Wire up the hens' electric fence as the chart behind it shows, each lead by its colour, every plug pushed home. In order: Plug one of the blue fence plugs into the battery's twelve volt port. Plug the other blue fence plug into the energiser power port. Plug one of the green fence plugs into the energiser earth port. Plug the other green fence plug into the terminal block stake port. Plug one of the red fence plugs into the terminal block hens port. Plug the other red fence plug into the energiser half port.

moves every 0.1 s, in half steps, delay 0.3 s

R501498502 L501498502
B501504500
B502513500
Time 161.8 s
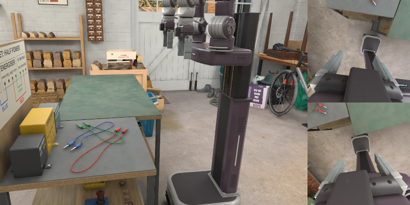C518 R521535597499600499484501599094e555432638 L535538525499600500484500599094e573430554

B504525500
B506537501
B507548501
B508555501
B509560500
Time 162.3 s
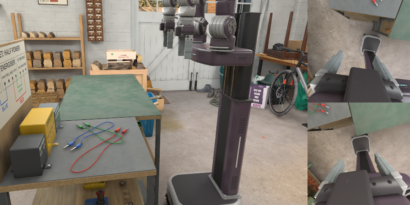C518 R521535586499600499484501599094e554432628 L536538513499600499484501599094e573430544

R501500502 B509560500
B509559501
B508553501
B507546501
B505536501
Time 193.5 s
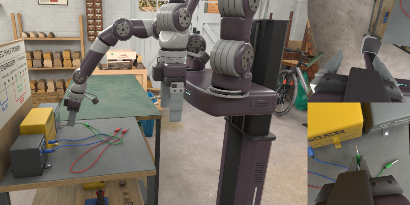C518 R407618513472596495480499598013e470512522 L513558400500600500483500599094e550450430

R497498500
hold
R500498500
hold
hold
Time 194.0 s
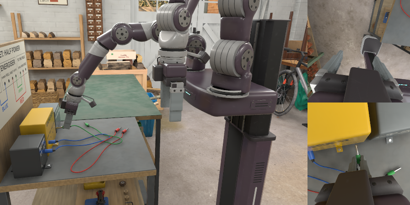C518 R404619512470595494479500598013e469515522 L513558400500600500483500599094e550450430

hold
R498496501
R493496500
R490496500
R490498500
R492498499
R490498497
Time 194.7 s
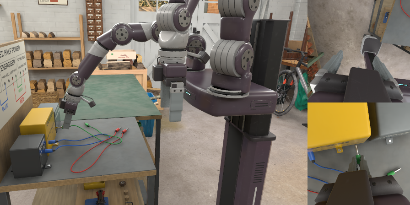C518 R402618512470595494479500598013e469516522 L513558400500600500483500599094e550450430

R489498498
R490498500
R490498500
R486498498
R483498497
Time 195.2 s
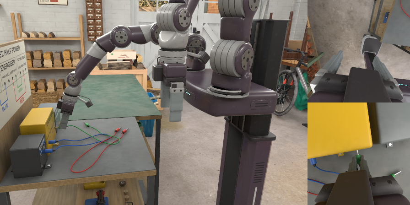C518 R400619511471595494479500598013e469518522 L513558400499600500483500599094e550450430

R481498497
R483496497
R481496497500500503500
R478496496
R474496494500500503500
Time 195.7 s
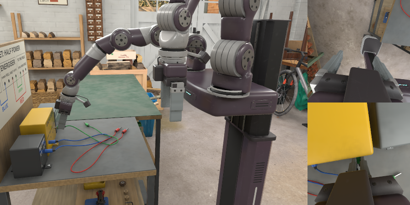C518 R398619511471596494479500598013e468521522 L513558400499600500483500599094e550450430

R471494493
R472494495
R483494497500500503500
R494494499
hold
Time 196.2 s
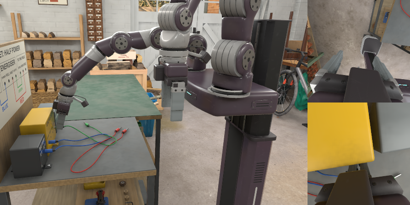C518 R395619510473596494479500598013e467525521 L513558400499600500483500599094e550450430

hold
hold
R500494500500500503515
R504492502
R510486503
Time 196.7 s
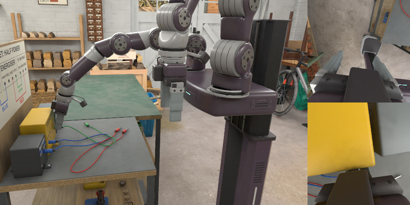C518 R395619510473596494479500598013e467525521 L513558400500600500483500599094e550450430

R515478507
R523468518499506498500
R533464533501518494500
R539468546501536492500
R542478553500550490500
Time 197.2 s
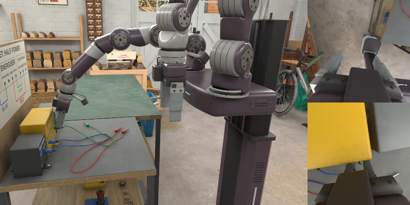C518 R398614513473596495482500598028e468517522 L513558400500600500483500599094e550450430

R541488555500560493500
R539494553500564497500
R537498550501562502500
R533502548502560503500
R531506544503556505500
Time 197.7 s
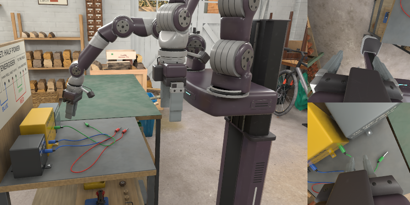C518 R408610526477597507531501595028e471506526 L513558400500600500483500599094e550450430

R527508542506550505500
R525512539507546507500
R525516536507542507500
R520518532509532509500
R518524529509522506500
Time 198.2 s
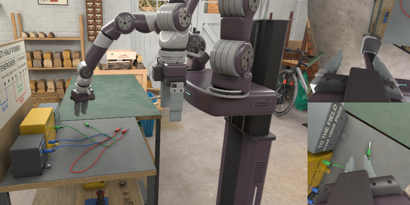C518 R415612538478595520571501570028e473504528 L513558400500600500483500599094e550450430

R513524518508510504500
R507520510
R504510502
R503502500
hold
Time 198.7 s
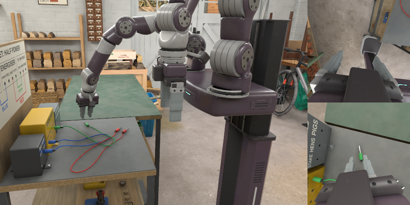C518 R418618543478593528580501560028e473509528 L513558400500600500483500599094e550450430

hold
R503510500500502500500
R506522501
R507532500500504500500
R507536500500504500500
R504534499
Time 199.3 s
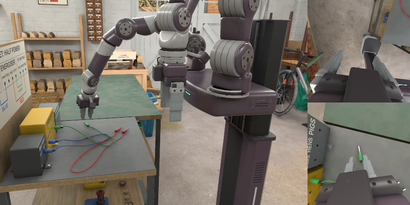C518 R419620543478593529581501559028e473512528 L513558400499600500483500599094e550450430

R504526499
R503518500500500500500
R500508500
R500502500
R503500500
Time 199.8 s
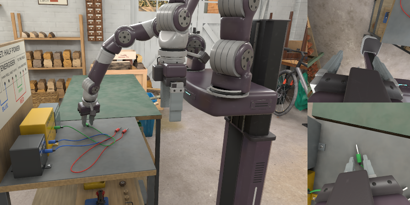C518 R419629543479593529582500557028e472519528 L513558400500600500483500599094e550450430

R503500500500500500473
hold
hold
hold
hold
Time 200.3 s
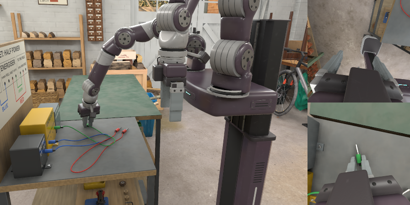C518 R419630543479593529582500557013e472520528 L513558400500600500483500599094e550450430

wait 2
R501484502
R500464500
R494436495498496501500
R491420491497488500500
R489426488495476496500
R484444484493466493500
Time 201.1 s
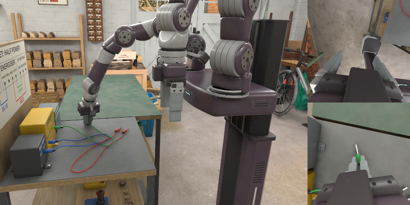C518 R419623542478593529581501559013e473513528 L513558400500600500483500599094e550450430

R481466484493460490500
R481480484494458492500
R481490484494454495500
R483494483494452495500
R483500483498448497500
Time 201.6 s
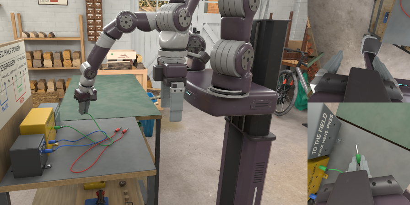C518 R414610538477596517559500580013e473502530 L513558400500600500483500599094e550450430

R482506485499446498500
R485512486500446500500
R485514486498446501500
R485516486499448506500
R485520489500452510500
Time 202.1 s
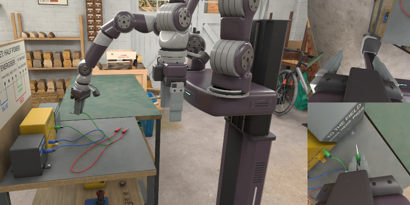C518 R409611534475597504516500599013e471504532 L513558400499600500483500599094e550450430

R481524491499466513500
R477524492498480514500
R475516493498492511500
R479508495
R488502496
